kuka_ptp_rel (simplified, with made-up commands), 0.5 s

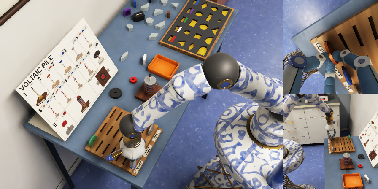R joints -54 44 1 95 -1 41 98, 350 408 48, 0 0 -100, 74 -67 0, 1, tips 0 -9 145, 10 6 146, -6 2 145. Torso joints 570. Base. Camera -32 725 1171, 42 -40 -82, -69 -72 0

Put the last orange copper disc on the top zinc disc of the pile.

PTP_REL {A1 -0.61, A2 -5.63, A3 -0.83, A4 3.69, A5 -1.12, A6 -1.34, A7 -0.16}
GRIP(0.0)
SET_middle({middle_x 1.1, middle_y -1.0, middle_z -1.1})
